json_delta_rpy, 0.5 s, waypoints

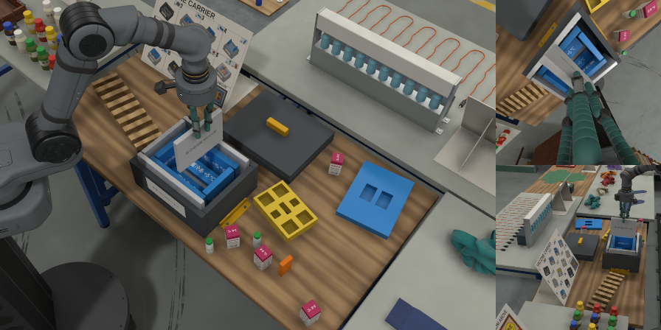R 565 45 290, -1 1 -100, 46 -89 -1, 24. Base. Camera 376 -831 1345, 21 55 -81, 94 -33 2

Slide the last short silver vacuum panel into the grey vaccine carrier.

{"arm": {"position": {"x": 39.6, "y": -91.3, "z": 0.6}, "rotation": {"roll": -0.3, "pitch": -0.6, "yaw": 2.4}, "grip": 0.15}, "base": {"forward": 0.1, "left": -0.2, "turn_left": 0.0}}
